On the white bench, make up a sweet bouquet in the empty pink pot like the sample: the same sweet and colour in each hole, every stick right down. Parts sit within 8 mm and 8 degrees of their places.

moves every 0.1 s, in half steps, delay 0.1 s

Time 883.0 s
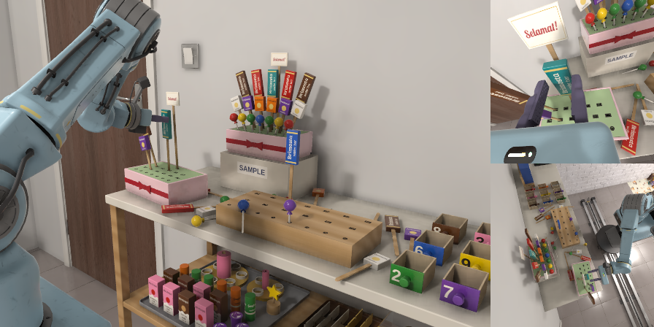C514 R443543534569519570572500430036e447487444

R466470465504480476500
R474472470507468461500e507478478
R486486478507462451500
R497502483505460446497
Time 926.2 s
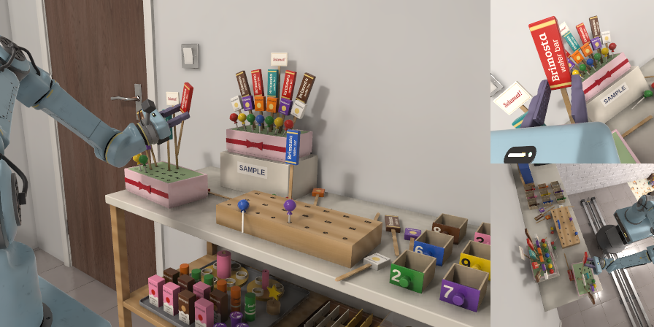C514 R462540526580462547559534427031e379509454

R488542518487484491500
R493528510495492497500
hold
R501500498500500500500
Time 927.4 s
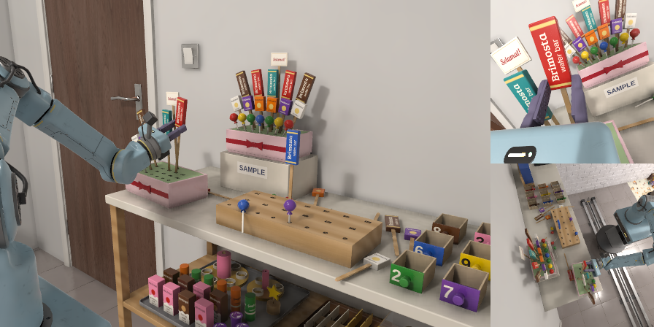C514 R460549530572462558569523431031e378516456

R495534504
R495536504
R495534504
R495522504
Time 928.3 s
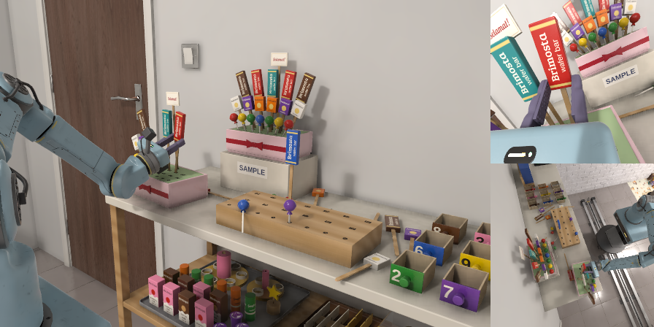C514 R458558531572462558568523431031e378523458

R500500500500500500505
hold
hold
R496502495
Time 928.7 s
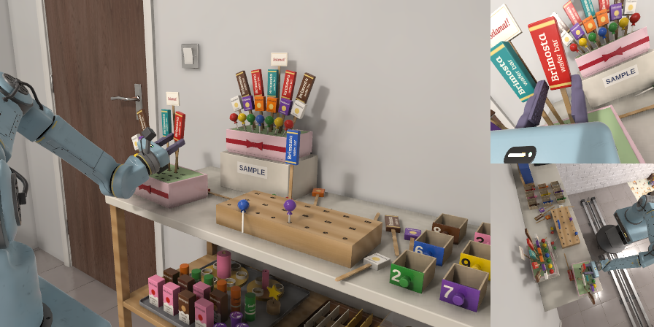C514 R458558531572462558568523431036e378523458

R487508487
R476514479
R467518473
R466512465507504507500
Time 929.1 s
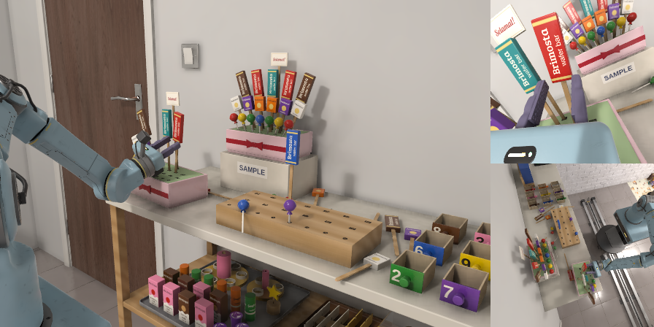C514 R454561527572462559569523431036e374524456

R471498454520514521500
R486488449531522533500
R508488452538526540500
R525494456542528545479
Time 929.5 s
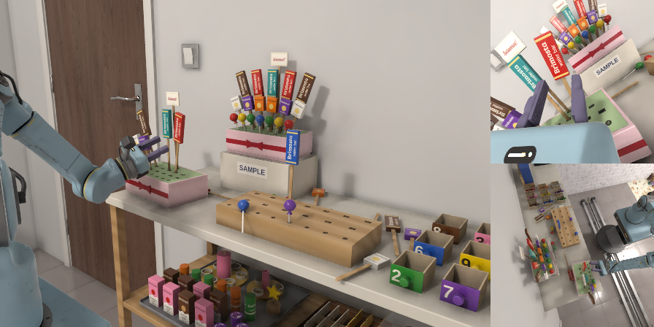C514 R450560517586469540551550430036e372515453

R533496459543530546500
R533498462545532545500
R535502463543534544500
R534504465544534542500
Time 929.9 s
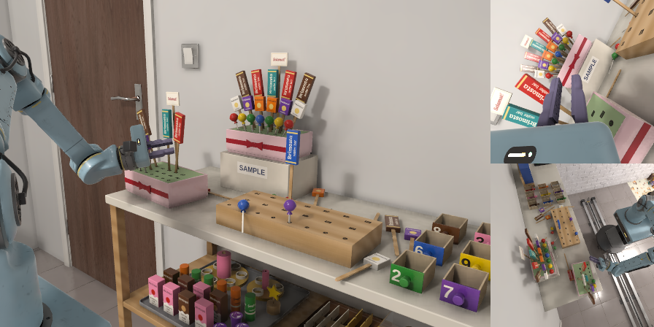C514 R457559508599492511513583445015e383502453

R532506466545536540500
R533508469543536539500
R534508472543538539500
R530510474543540539500
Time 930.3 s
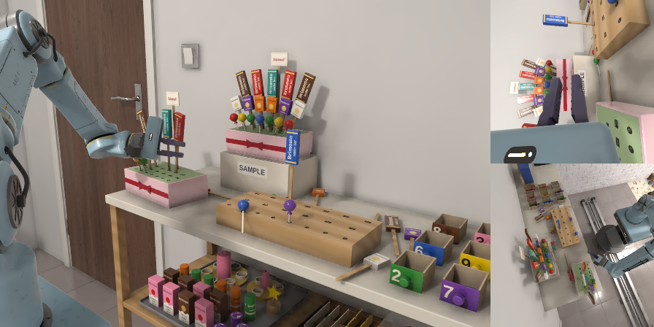C514 R464561501595526483471594482015e397493452

R527510477543540539500
R527510482541540535500e578466488
R526512484541542535500e577472487
R525514488541544535500e572478486
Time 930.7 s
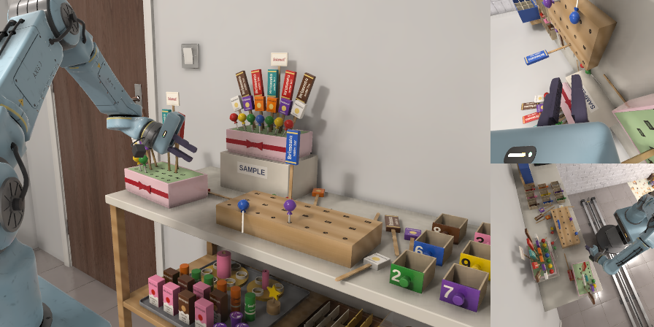C514 R469563497579554470450584519015e413486449

R523512494541544533500e571482485
R522516500539546531500
R523516506538548533500
R522518510536548532500
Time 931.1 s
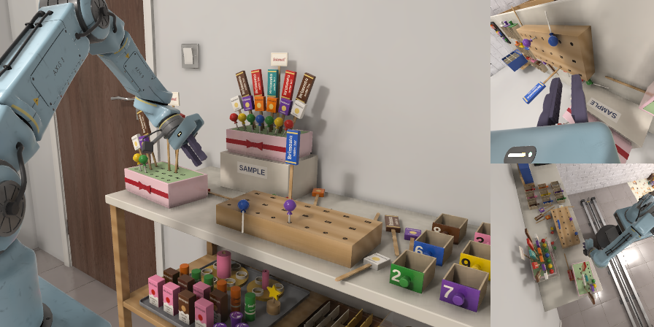C514 R474566497551579467446559560015e428484447

R522520515536550532500
R521522522535552531500
R523522527533552530500
R522522532532552531500
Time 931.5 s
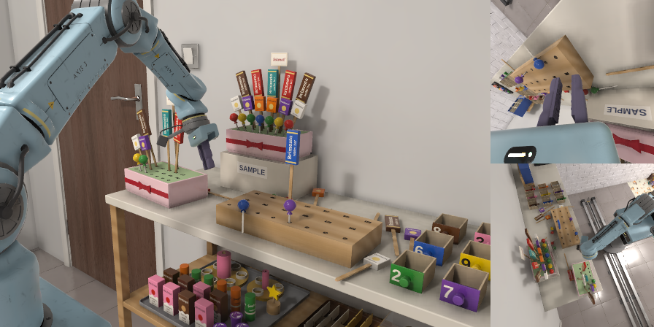C514 R478570502520595476466530589015e442486445

R523524537531554533500
R521522543528552534500
R519522547526554532500
R517520550525554534500
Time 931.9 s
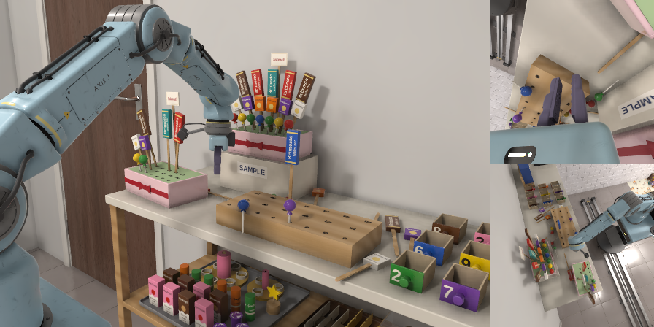C514 R483575511489599495502505600015e456494445

R512520557524554536500
R508520563521554536500
R503520567520552538500
R498522567517550538500
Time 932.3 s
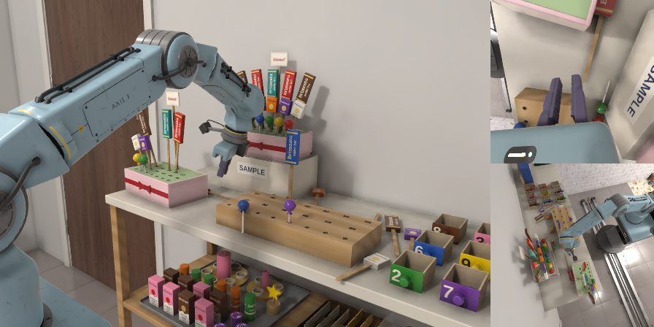C514 R485578524466592520542495591015e467506445

R494526562514544536500
R487530551510532528500
R483538539506522519500
R483532525503512509500
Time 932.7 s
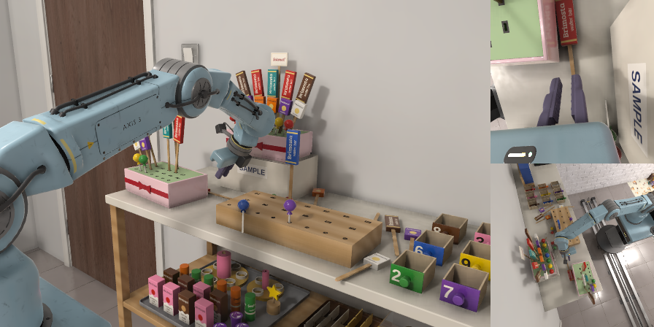C514 R483584535454581537564501577015e470517448

hold
R498502503
R500500500
hold
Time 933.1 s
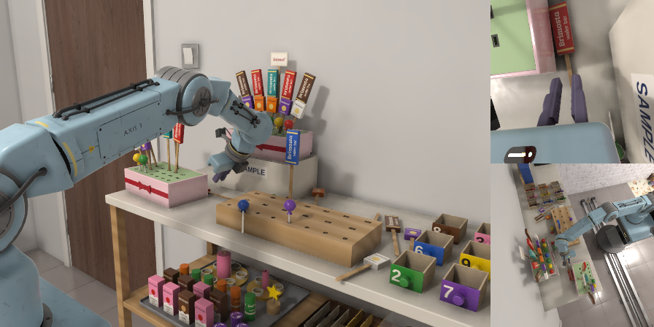C514 R482586537454580539566501575015e470519449

hold
R496504502
R491510503
R487518508500498500500
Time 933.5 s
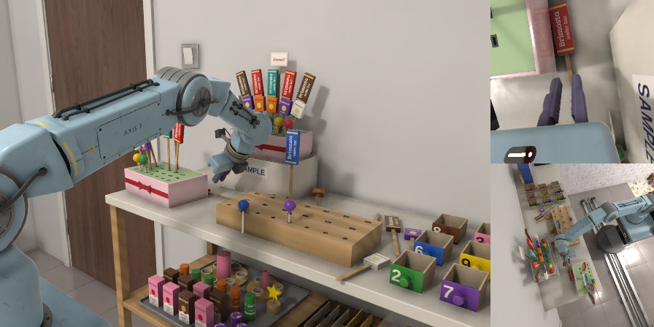C514 R481587537454580539566501575015e470519449

R485524512
R480534515
R479536517
R483530515
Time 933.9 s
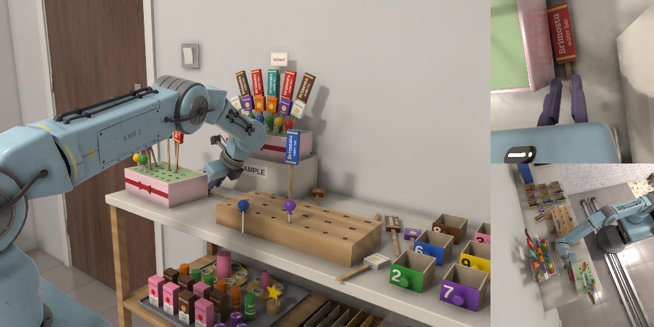C514 R477593540454580538565501576015e468525452

R488524511
R491512506
R495508504
R499502502
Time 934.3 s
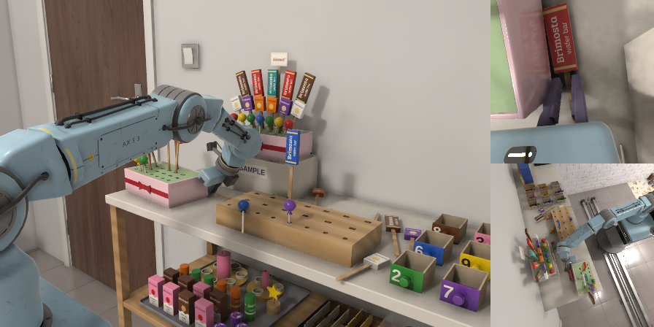C514 R475597542454580538565501576015e467528453

R500502500
R500500500500500500485
hold
hold
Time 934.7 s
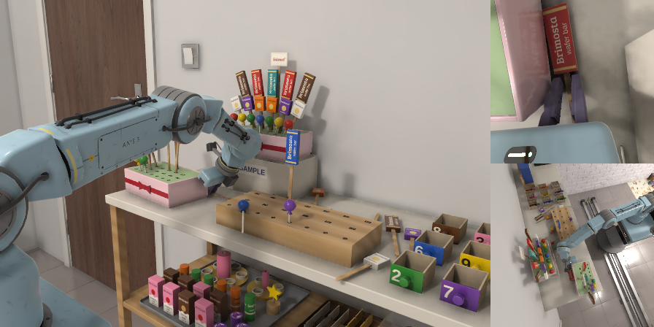C514 R475597542454580538565501576008e467528453

hold
hold
hold
hold
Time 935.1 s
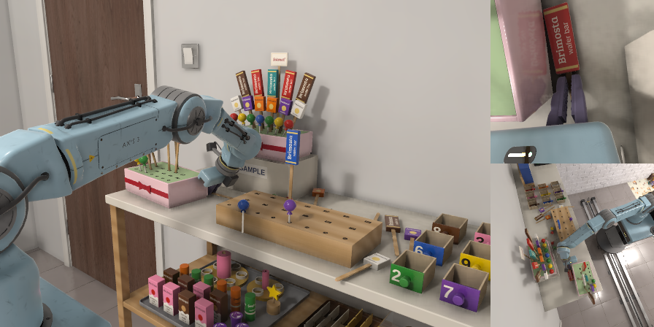C514 R475597542454580538565501576006e467528453

R500492500
R500484500
R501470498
R501462498
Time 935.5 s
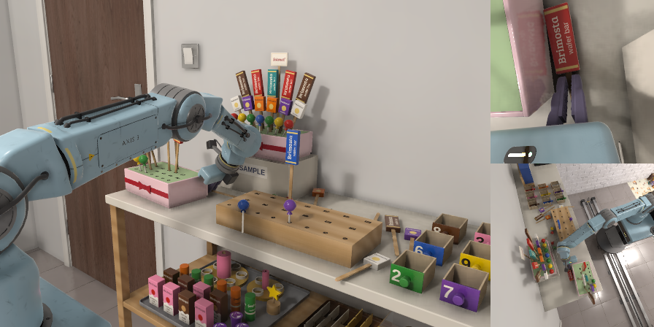C514 R475592542454580538565501576006e466526453

R503454499
R500454500
R500472500
R500490500
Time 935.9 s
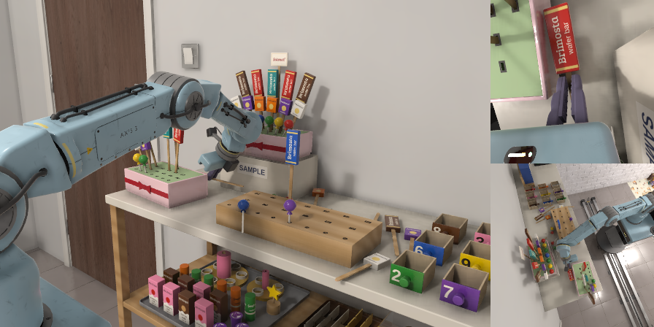C514 R476585542454580538565501576006e466521452

hold
hold
R512474503502504497500
R527450499504506493500
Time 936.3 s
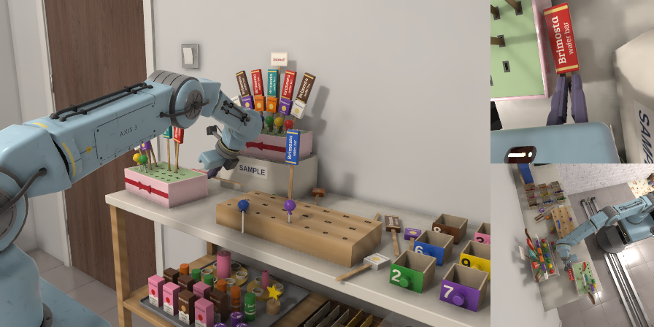C514 R477583542455580539566500575006e466520451

R536436464503504492500
R542438427
R545444402498498499500
R546456393e533412423
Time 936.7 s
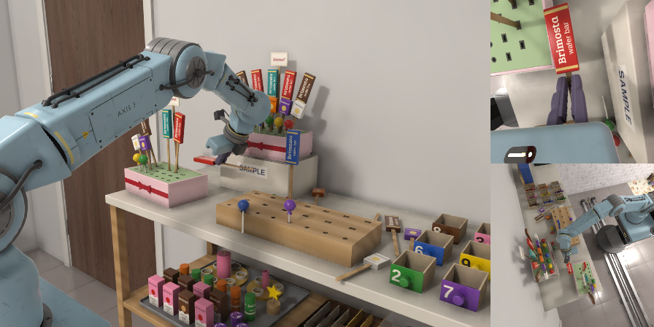C514 R485570529459581541567497574006e470501441

R545464388497498501500e532422420
R546470386e528432423
R550480387500498500500
R557490391
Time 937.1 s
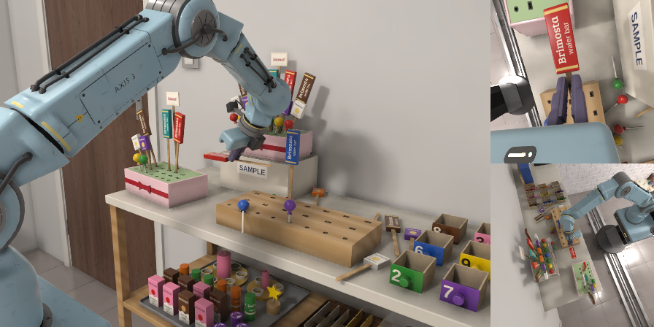C514 R495563505459582540566497575006e476485424

R571506399502500504500
R578524413502502504500
R574548444501500506500
R557558476499498504500
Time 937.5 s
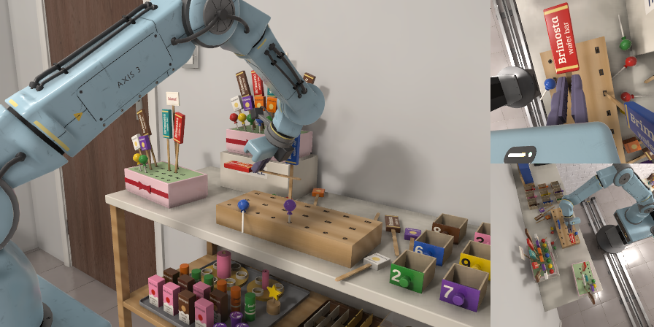C514 R511568487457580542566497575006e486487413

R534560496495496504500
R515552503
R504546505497498501500
R502542501
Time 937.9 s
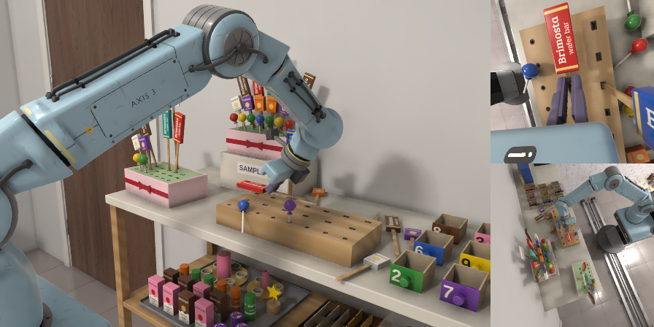C514 R516580487454580539565500576006e491497416

R500532500
R500518500
R500508500
hold
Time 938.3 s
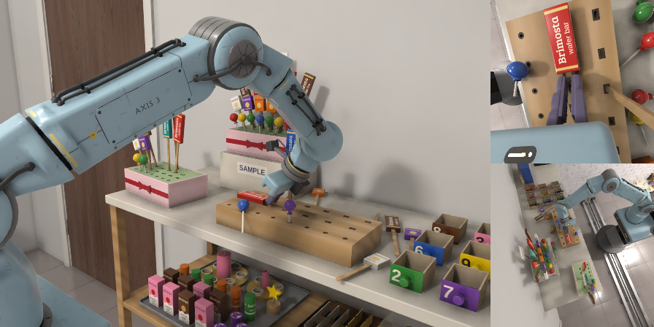C514 R516585487454580538565501576006e492500417

hold
R500500500500500500510
R500500500500500500508
hold
hold
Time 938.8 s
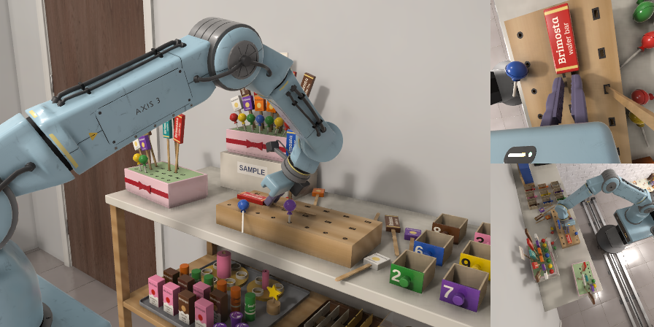C514 R516585487454580538565501576015e492500417

R502498501
R507488497
R514478490
R520466485
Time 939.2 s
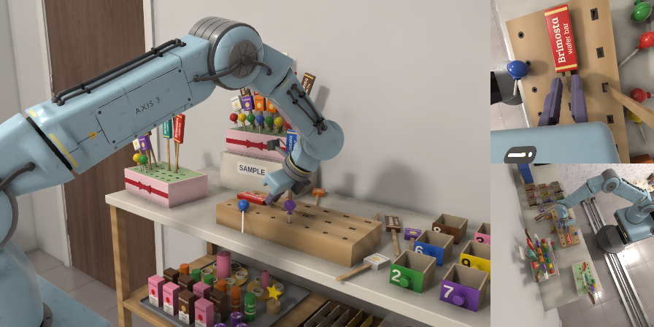C514 R517582486454580538565501576015e492499416

R518460481498500499500
R494450484488500485500
R465444491475500469500
R438452521466498458500e405420537
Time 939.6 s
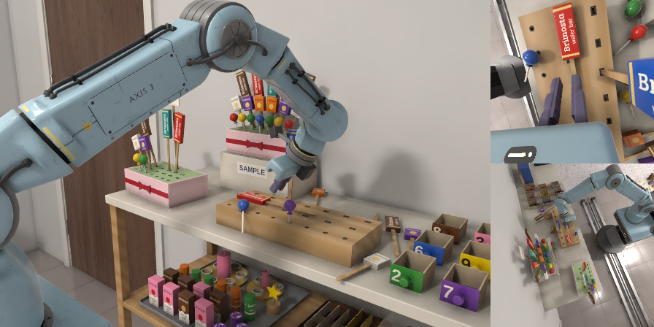C514 R516572483463588531565500576015e484488416

R431470548462496453524e407450551
R448496569467498456500e423494571
R474518574473500465500
R495536557480502477500
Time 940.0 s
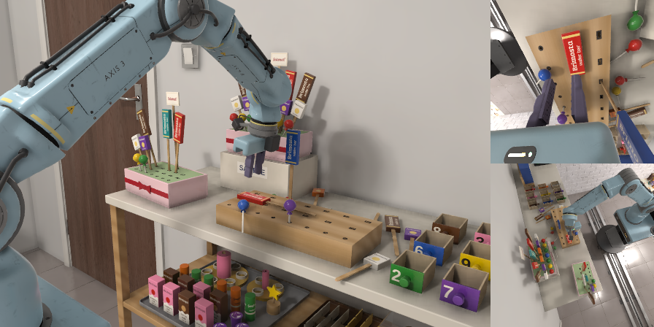C514 R506570495492599508564499577038e468485430

R500540536486502485500
R502526516493502493500
hold
hold
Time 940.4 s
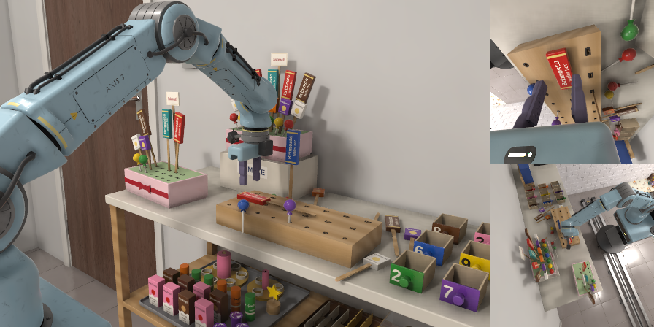C514 R506576500499600501564500576039e465491438

R499528497
R499554497499500502500
R499554497
R500532500
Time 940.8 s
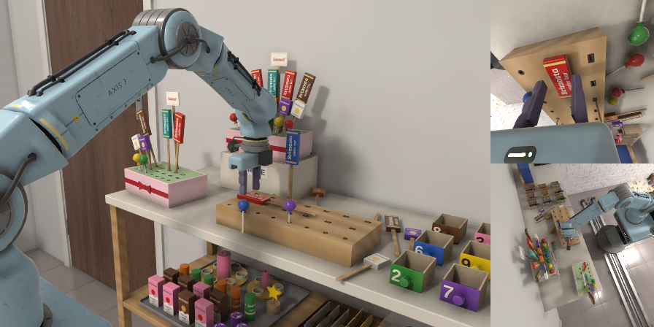C514 R506584499498600500565501576039e467495439

R500518500
R500510500
hold
hold
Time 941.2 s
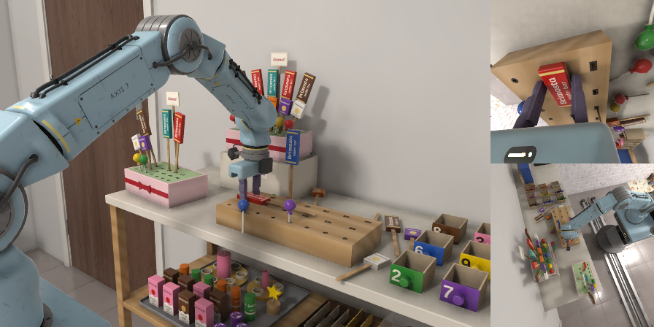C514 R506587499498600500564501576039e467496440

R500500500500500500489
hold
hold
hold
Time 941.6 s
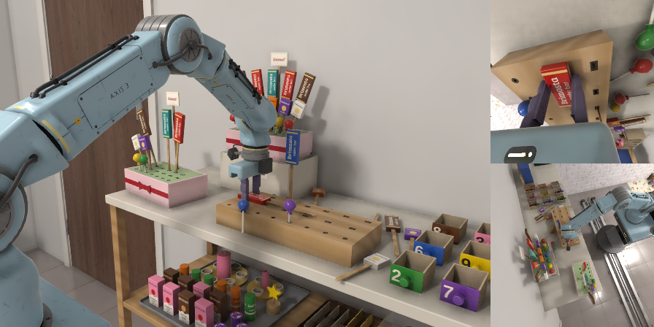C514 R506587499498600500564501576031e467496440

hold
R500500500500500500494
R500498500
R500492500
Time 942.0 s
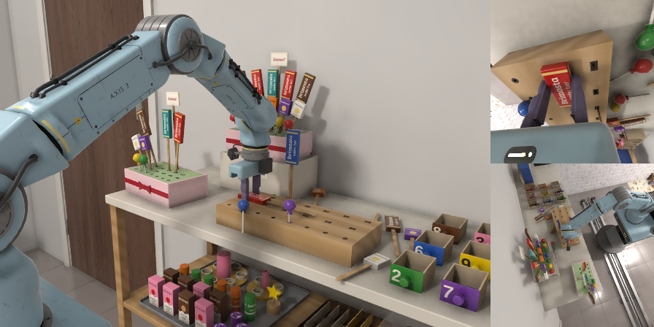C514 R506587499498600500565501576031e467496440

R500484500
R500472500
R502460501
R502454501
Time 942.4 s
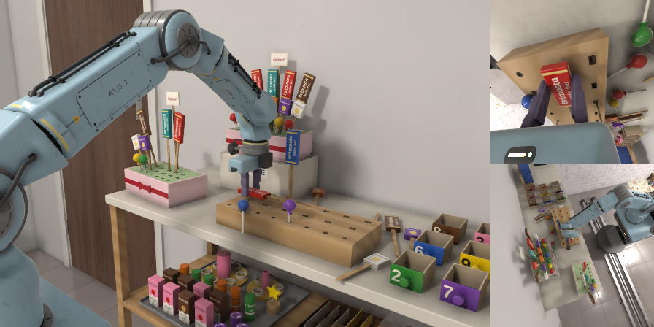C514 R506581499498600500564501576031e466493439

R500456500
R500470500
hold
hold
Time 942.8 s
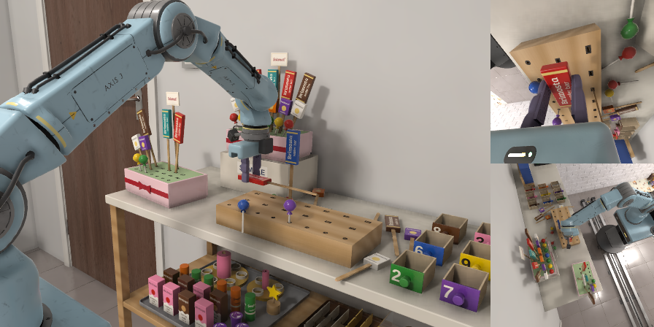C514 R506575499498600500564501576031e465491437

hold
R502470501493492493500
R498442503484482484500
R476424503471470478500
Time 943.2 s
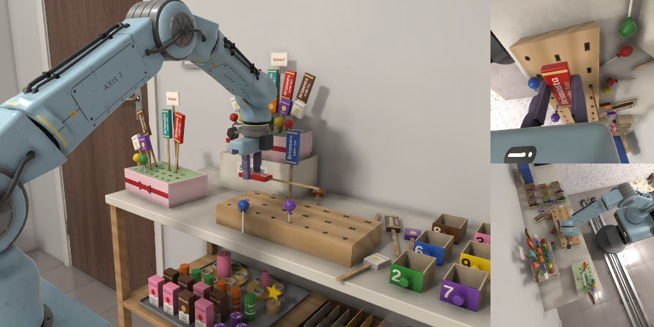C514 R506569500504600495559502581031e462489438

R457428500462460474500
R441430501457452471500
R438436502456450472500
R438444506456448475500
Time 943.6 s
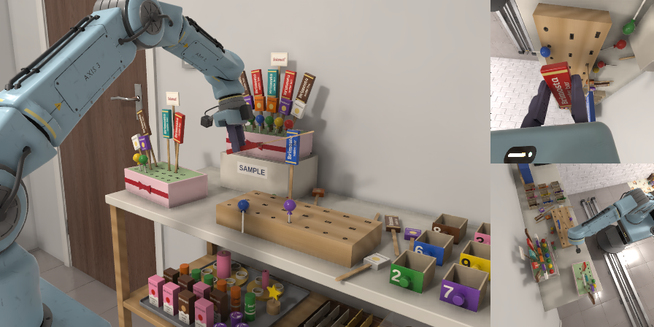C514 R494553500532590470527521594031e445485444

R437448511455446477500
R438448513454446476500
R440450517454448476500
R440452520454450479500
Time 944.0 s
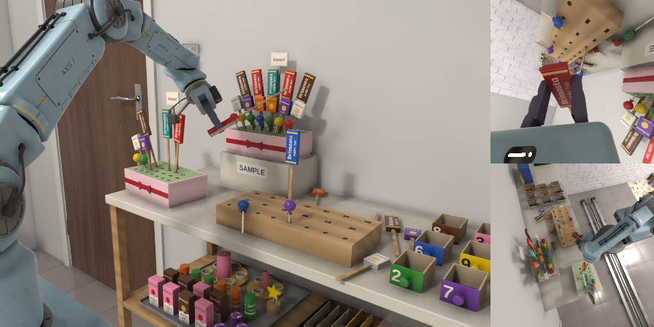C514 R483543502557573462499547588031e428484447

R442452521452450477500
R444452525452450477500e435500504
R445450528451452476500
R445450531449454475500
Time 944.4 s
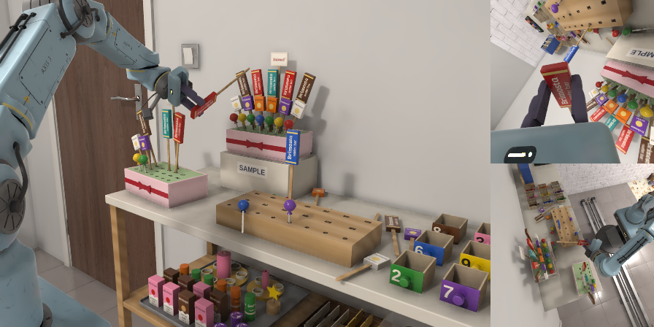C514 R471533508581548466480576562031e413484448

R446452533449456475500
R446452536448458474500
R449454540449460472500
R449456543447462471500
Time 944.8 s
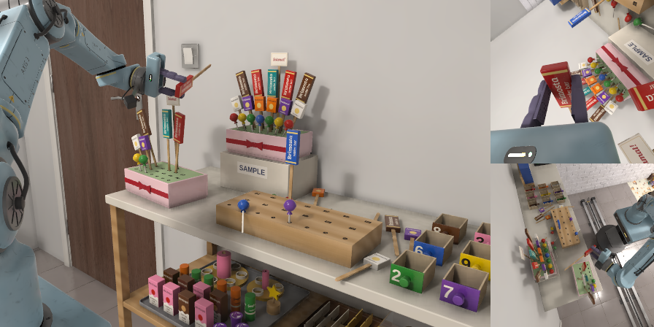C514 R459522515596521482483596522031e400486448

R449456543445464470500
R451460544443466471500
R455466545444468472500
R458474544444472469500
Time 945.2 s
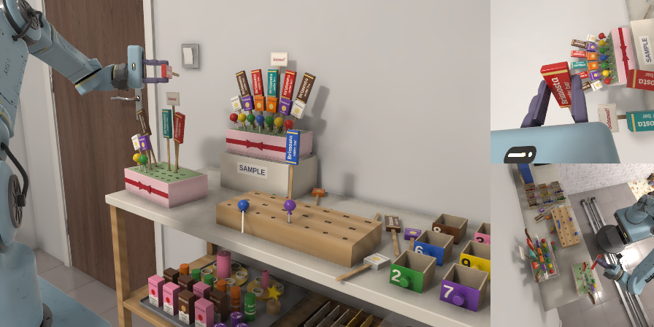C514 R449514525600496504504597478031e390487446

R461482543442474468500
R468490544441476470500
R474496542441480470500
R479506541439482468500
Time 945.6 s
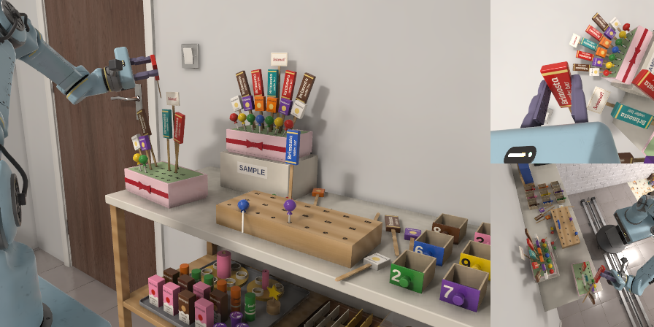C514 R442511534594481527532575442031e385489446

R482514544438482467500e499502502
R487520540438484470500
R490528539437484472500
R491536542436482473500
